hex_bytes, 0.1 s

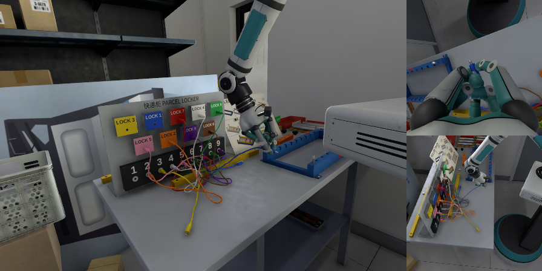R 203 238 643, 45 87 -21, -70 49 53, 25, tips 0 17 121, 12 0 146, -15 -21 75, 13 -15 97, -11 -1 146. Base. Camera 386, -2 27 96, 100 7 0

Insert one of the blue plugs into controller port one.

8E87C678876B8798AFCC1800800800800800800800800800800800800800800800800800800
